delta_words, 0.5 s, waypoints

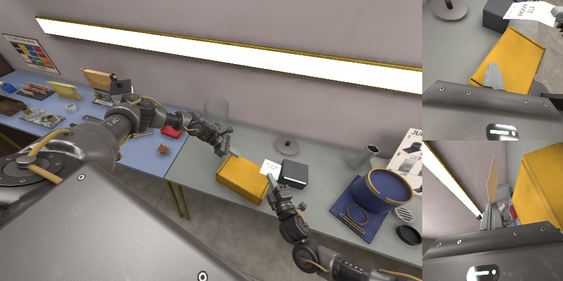R 244 651 361, -16 8 98, -4 100 -8, 0. L 126 696 506, 75 65 -15, -20 0 -98, 0. Base. Camera 822, 0 76 65, 100 0 0

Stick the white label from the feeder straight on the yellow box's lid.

R left 98 down 42 away 19 tipaway 1 cw 5 tipright 1 L right 0 B500500500
